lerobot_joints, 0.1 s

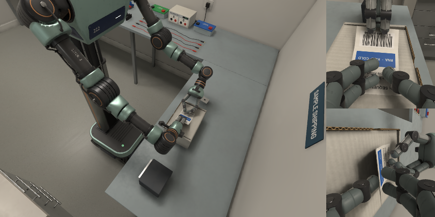R joints 37 2 38 62 -85 -104, 582 -55 127, -2 87 -50, -1 50 87, 1, tips 0 -9 144, 12 9 147, -12 9 146. L joints 32 0 45 61 -82 -11, 573 36 115, 3 -87 -50, -100 -3 -1, 4, tips 0 11 145, 12 -10 147, -12 -9 146. Torso joints 881. Base. Camera 689 -538 882, -25 54 -81, 86 51 7
{"right_j1.pos": 37.2, "right_j2.pos": 1.9, "right_j3.pos": 38.1, "right_j4.pos": 61.8, "right_j5.pos": -85.4, "right_j6.pos": -104.4, "right_grip.pos": 1, "right_thumb_x.pos": 0.0, "right_thumb_y.pos": -9.3, "right_thumb_z.pos": 144.3, "right_index_x.pos": 11.5, "right_index_y.pos": 8.9, "right_index_z.pos": 146.8, "right_middle_x.pos": -11.5, "right_middle_y.pos": 9.4, "right_middle_z.pos": 146.3, "left_j1.pos": 31.7, "left_j2.pos": 0.2, "left_j3.pos": 45.1, "left_j4.pos": 61.4, "left_j5.pos": -82.1, "left_j6.pos": -11.3, "left_grip.pos": 3, "left_thumb_x.pos": 0.0, "left_thumb_y.pos": 11.1, "left_thumb_z.pos": 145.1, "left_index_x.pos": 11.5, "left_index_y.pos": -10.2, "left_index_z.pos": 146.6, "left_middle_x.pos": -11.5, "left_middle_y.pos": -8.9, "left_middle_z.pos": 146.2, "t1.pos": 881.5, "forward.pos": 0.0, "left.pos": 0.0, "turn_left.pos": 0.0}

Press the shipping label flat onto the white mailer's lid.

{"right_j1.pos": 37.7, "right_j2.pos": 1.8, "right_j3.pos": 37.5, "right_j4.pos": 61.8, "right_j5.pos": -85.2, "right_j6.pos": -104.5, "right_grip.pos": 11, "right_thumb_x.pos": 0.0, "right_thumb_y.pos": -17.3, "right_thumb_z.pos": 145.3, "right_index_x.pos": 11.5, "right_index_y.pos": 14.6, "right_index_z.pos": 146.8, "right_middle_x.pos": -11.5, "right_middle_y.pos": 14.2, "right_middle_z.pos": 146.2, "left_j1.pos": 32.1, "left_j2.pos": 0.2, "left_j3.pos": 43.6, "left_j4.pos": 61.3, "left_j5.pos": -81.6, "left_j6.pos": -12.1, "left_grip.pos": 3, "left_thumb_x.pos": 0.0, "left_thumb_y.pos": 11.3, "left_thumb_z.pos": 145.2, "left_index_x.pos": 11.5, "left_index_y.pos": -10.4, "left_index_z.pos": 146.8, "left_middle_x.pos": -11.5, "left_middle_y.pos": -10.0, "left_middle_z.pos": 146.8, "t1.pos": 881.2, "forward.pos": 0.0, "left.pos": 0.1, "turn_left.pos": 0.0}
